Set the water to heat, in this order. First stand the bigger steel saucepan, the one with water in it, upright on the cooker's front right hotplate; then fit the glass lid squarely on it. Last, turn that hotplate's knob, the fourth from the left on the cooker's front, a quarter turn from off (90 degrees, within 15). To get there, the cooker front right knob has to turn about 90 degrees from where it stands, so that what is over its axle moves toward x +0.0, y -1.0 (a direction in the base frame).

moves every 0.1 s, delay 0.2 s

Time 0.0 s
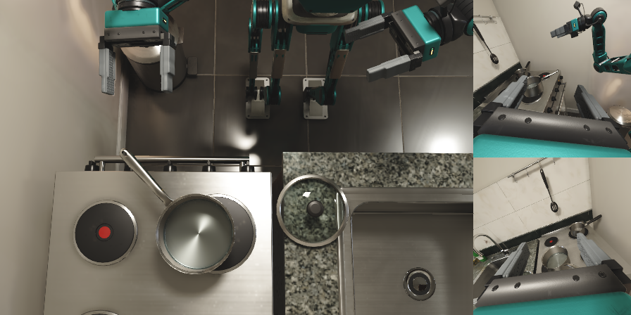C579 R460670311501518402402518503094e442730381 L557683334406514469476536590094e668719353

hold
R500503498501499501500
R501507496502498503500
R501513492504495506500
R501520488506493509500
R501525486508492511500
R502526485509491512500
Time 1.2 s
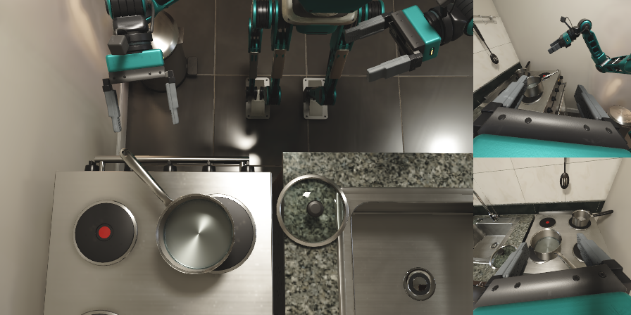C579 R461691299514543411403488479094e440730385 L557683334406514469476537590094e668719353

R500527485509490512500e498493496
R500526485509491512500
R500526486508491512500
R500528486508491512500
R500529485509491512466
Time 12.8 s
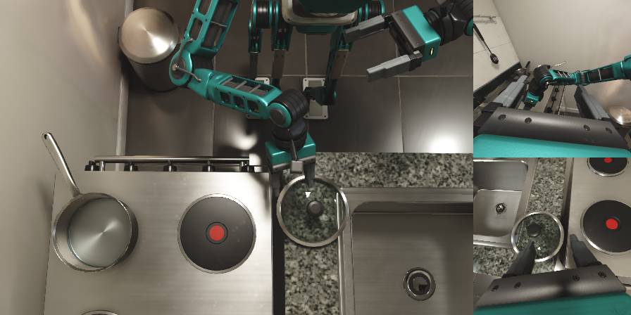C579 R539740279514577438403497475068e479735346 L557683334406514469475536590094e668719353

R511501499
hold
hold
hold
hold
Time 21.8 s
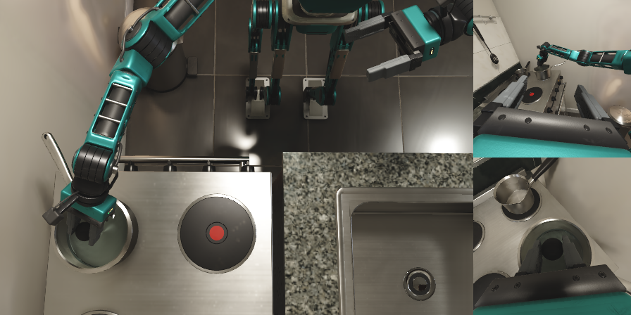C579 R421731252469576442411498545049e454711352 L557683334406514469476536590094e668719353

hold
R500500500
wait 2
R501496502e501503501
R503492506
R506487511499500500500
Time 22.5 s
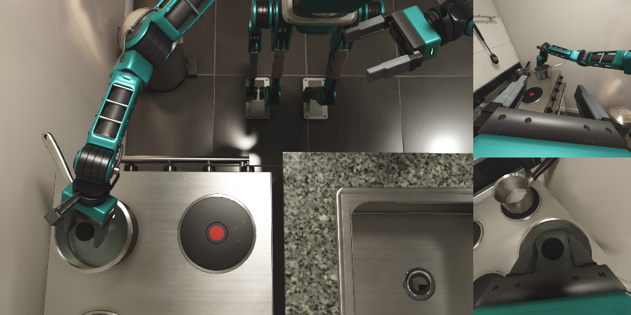C579 R421731252469576443411497545060e454711352 L557683334406514469476537590094e668719353

R506485515
R504490510e495504507
R502497503e503506499
R501500499500499500500e506507496
R502498508499499500497e499511506
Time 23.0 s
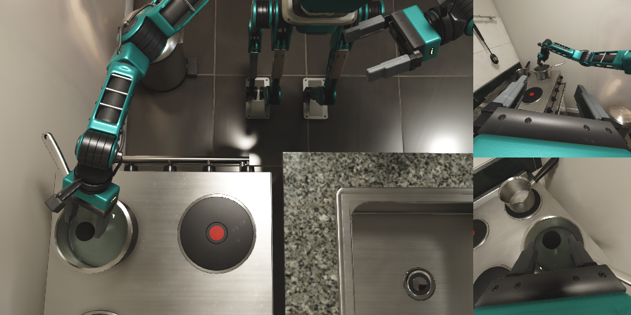C579 R424725257469575442411498545060e452714356 L557683334406514469476536590094e668719353

R507494523497498501500
R510494535494496502500
R511499542492495502500e475522551
R510504542492495502500e478519555
R509507538492495502500
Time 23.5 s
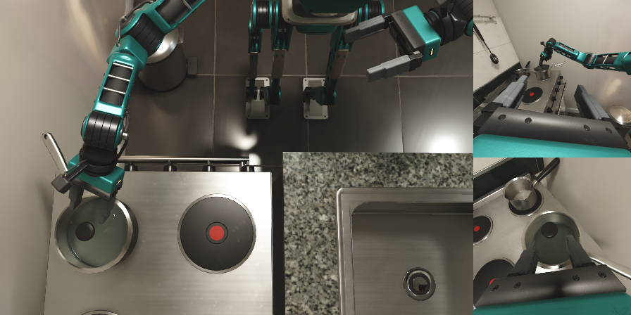C579 R427723271470568434408499540057e444723371 L557683334406514469476536590094e668719353

R509508533493495502500e486507550
R508510529493495502500e495514544
R506514526492495502500e503522541
R505518524491495502500
R504526524490494502500
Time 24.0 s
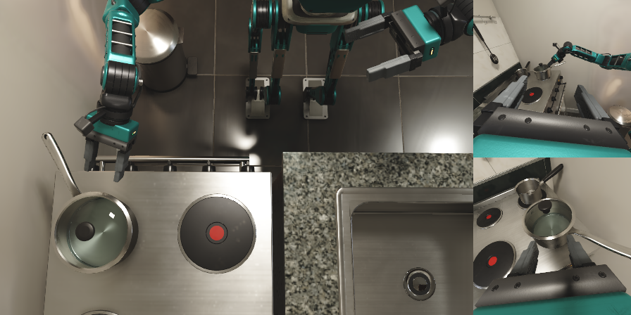C579 R432728289474556421405500531057e438731397 L557683334406514469476536590094e668719353

R503534526488493503500
R501538526486493503500
R501540525485493503500
R501542522486493503500e522508546
R501542519486493503500e504487540
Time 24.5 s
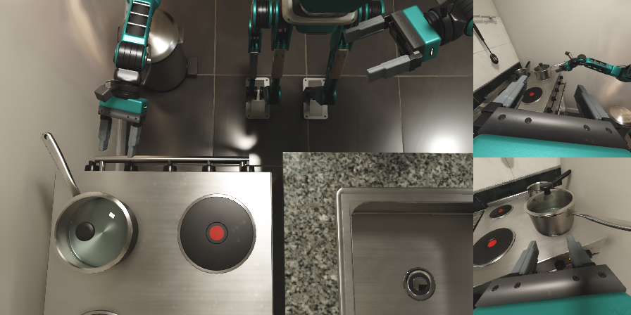C579 R434746303483534407402501518057e454749424 L557683334406514469476536590094e668719353

R500540513486494502500e482467525
R497537508488495502500e466456504
R497536504489494501500e467464486
R497535502490494501500e479483475
R499529500491495501500e490498475
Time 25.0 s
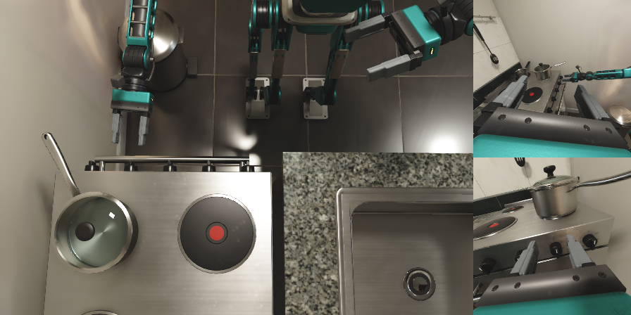C579 R433769310494511401400500506057e444734432 L557683334406514469476537590094e668719353

R499520500493496500500e497505482
R500512500496497500500e500506489
R501505500
hold
hold
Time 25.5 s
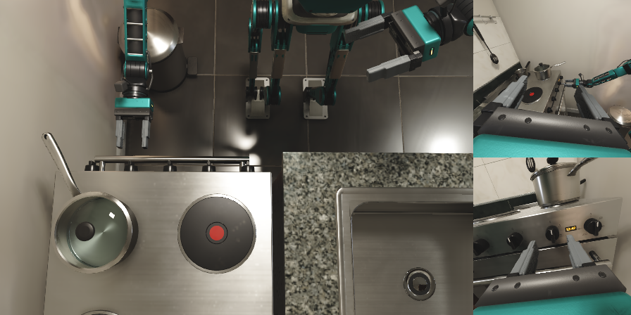C579 R432779310500500400400500500057e442735423 L557683334406514469476537590094e668719353

hold
hold
R499500495
R499500490
R499500484
R500500479500500500496
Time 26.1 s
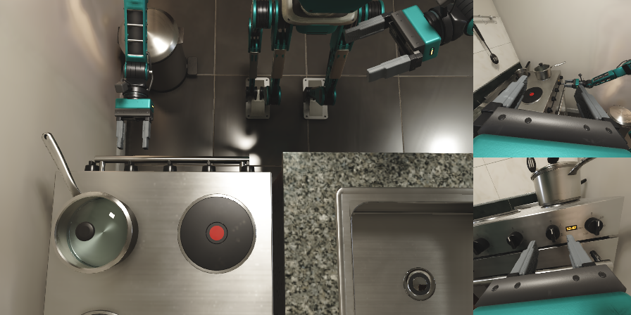C579 R432779309500500400400500500057e442736422 L557683334406514469476537590094e668719353

R500499477
R500499478
R500500482
R500500486
R500500491
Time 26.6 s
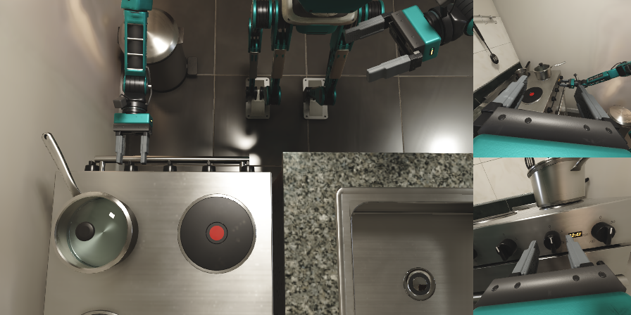C579 R432778297500500400400500500053e443739413 L557683334406514469476537590094e668719353

R499500495
hold
R500500499
R500500500500500500460
R500500500500500500460
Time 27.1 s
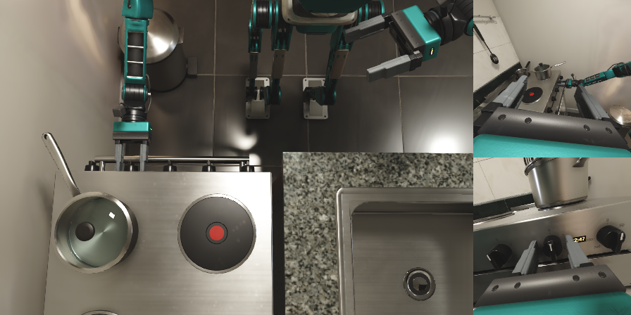C579 R432779294500500400400500500053e443740410 L557683334406514469476537590094e668719353

R500500500500500500460
R500500500500500500460
R500500500500500500460
hold
hold
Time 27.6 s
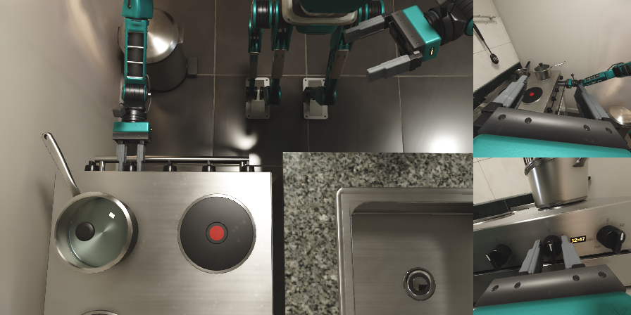C579 R432779294500500400400500500037e443740410 L557683334406514469476537590094e668719353

hold
R500500500500500491500
R500500500500500480500
R500500500500500471500
R501500500500500465500
R501500500500500461500
R501500500500500458500e497495497
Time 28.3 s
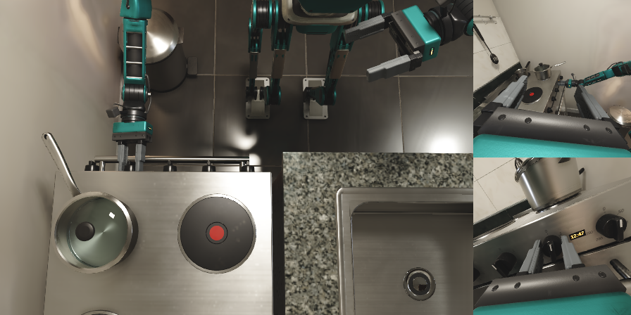C579 R432779294500500400406533500037e441738409 L557683334406514469476537590094e668719353

R501500500500500457500
R501500500500500457500
R501500500500500460500
R501499500500499464500
R501499500500499469500
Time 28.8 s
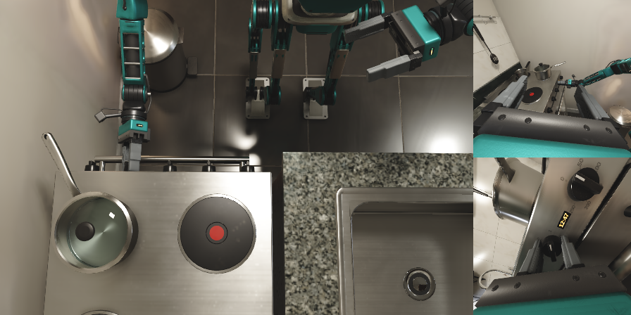C579 R432779294499500400458591500037e439734407 L557683334406514469476537590094e668719353

R502499500500500476500
R502499500500500487500
hold
hold
R502499500500499500525
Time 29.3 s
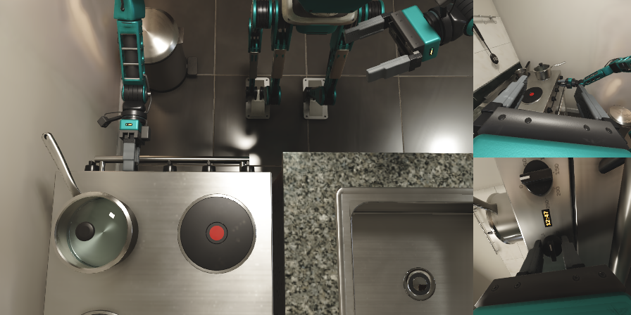C579 R432779294499500400500600500037e439733406 L557683334406514469476536590094e668719353

hold
hold
R499500500500500501500
hold
hold
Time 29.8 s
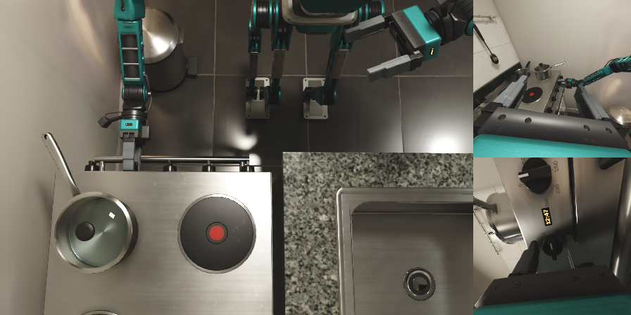C579 R432779294500500400500600500062e439733406 L557683334406514469476537590094e668719353

R500500501
R500500506
R500500513
R500500524
R500500533e494485519
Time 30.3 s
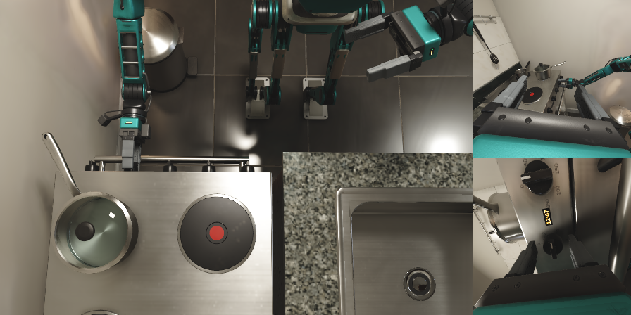C579 R432779298500500400500600500062e438731408 L557683334406514469476536590094e668719353

R500500536e493481517
R500500534e493480512
R500499525
R500500517
R500500508
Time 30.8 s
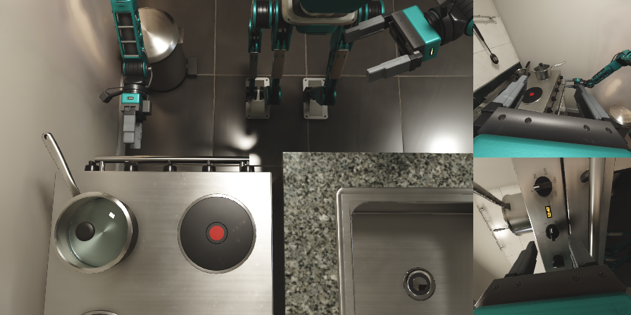C579 R432779314500500400500600500062e434721415 L557683334406514469476536590094e668719353

hold
hold
R500500500
hold
hold
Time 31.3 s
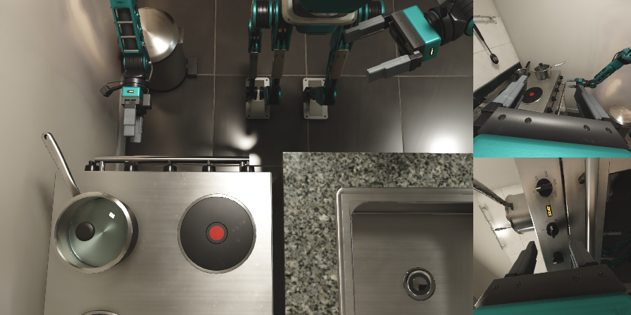C579 R432779316500500400500600500062e434720415 L557683334406514469476536590094e668719352

hold
hold
hold
hold
hold
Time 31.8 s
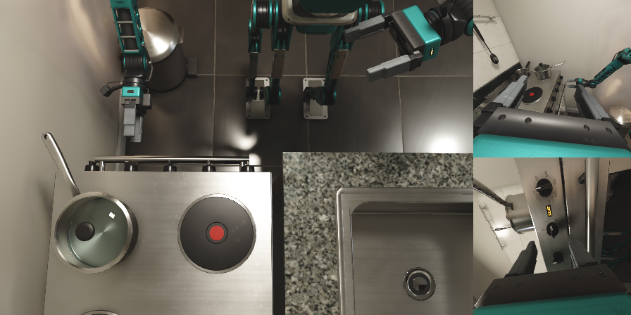C579 R432779316500500400500600500062e434720415 L557683334406514469476537590094e668719352

done
